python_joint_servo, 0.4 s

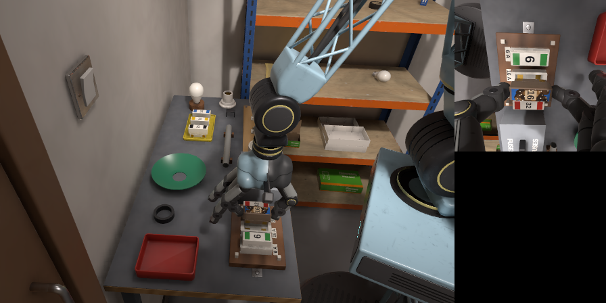R joints -19 8 9 143 -3 28 9, 391 176 101, 1 1 -100, 93 38 1, 59, tips 0 -41 175, 30 98 175, 0 41 178, -30 108 170. Torso joints 485. Camera 244 669 676, 33 -71 -62, -89 -45 3
arm.servo_j([-0.340, 0.147, 0.157, 2.501, -0.049, 0.484, 0.149])
arm.gripper.move(0.059)
arm.move_thumb(0.000, -0.041, 0.175)
arm.move_index(0.030, 0.098, 0.175)
arm.move_middle(0.000, 0.041, 0.178)
arm.move_ring(-0.030, 0.108, 0.170)
torso.move(0.485)

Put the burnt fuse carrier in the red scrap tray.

arm.servo_j([-0.410, 0.206, 0.143, 2.326, -0.052, 0.601, 0.403])
arm.gripper.move(0.044)
arm.move_thumb(0.000, -0.007, 0.164)
arm.move_index(0.030, 0.095, 0.176)
arm.move_middle(0.000, -0.012, 0.156)
arm.move_ring(-0.030, 0.102, 0.174)
